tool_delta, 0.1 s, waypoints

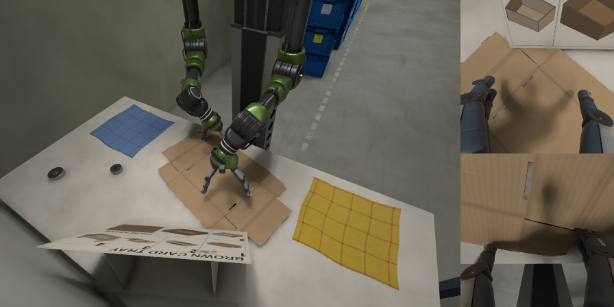R -69 673 665, 12 98 13, -89 5 45, 126, tips 0 -76 146, 12 74 147, -12 74 147. L -26 620 372, 1 88 -48, -99 8 12, 126, tips 0 76 146, 12 -74 146, -12 -74 147. Base. Camera 693, -1 76 66, 100 2 0

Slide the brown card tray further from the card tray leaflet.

R506499501503501495492t500500500i500489503m500500501 L500500500500500500499t500499500i500500500m500502500
